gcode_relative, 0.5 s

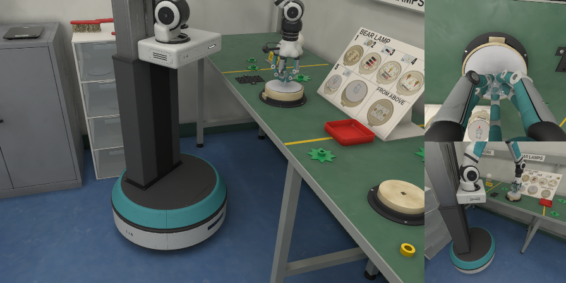R 511 143 889, 0 0 -100, 1 100 0, 17, tips 0 -16 146, 17 -6 147, 10 14 147, -9 12 147, -17 -5 147. Base. Camera 1034 -1137 1387, -48 71 -51, 82 57 2

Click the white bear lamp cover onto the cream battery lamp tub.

G91 G1 X-0.8 Y0.0 Z-9.8 A0.0 B0.0 C0.0 S1.3
